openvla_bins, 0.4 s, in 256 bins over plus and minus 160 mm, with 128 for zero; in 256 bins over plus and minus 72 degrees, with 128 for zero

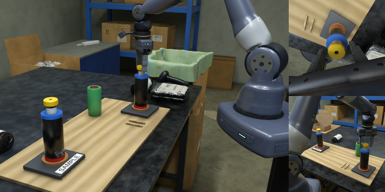R -12 -122 1231, -3 95 32, -35 -31 88, 60. Base. Camera 509, 3 -94 -33

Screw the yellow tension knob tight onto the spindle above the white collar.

134 97 113 128 128 128 231 128 128 128
